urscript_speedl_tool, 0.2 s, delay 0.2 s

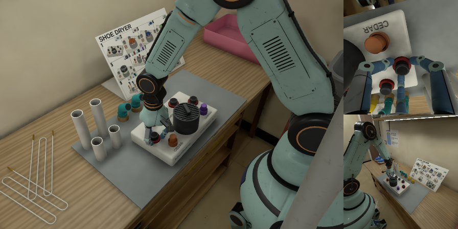R -55 678 581, -1 100 0, -99 -1 -13, 40, tips 0 -25 147, 26 15 146, -24 15 147. Base. Camera 756, 0 70 71, 100 -1 0

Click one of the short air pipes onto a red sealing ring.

speedl(in_tool([0.005, 0.021, -0.132, 0.00, 0.02, 0.02]), a=5)
rq_move(150)
set_thumb([0.000, -0.016, 0.000])
set_index([-0.001, -0.001, 0.000])
set_middle([-0.005, 0.002, 0.000])
set_base([0.000, 0.000, 0.00])
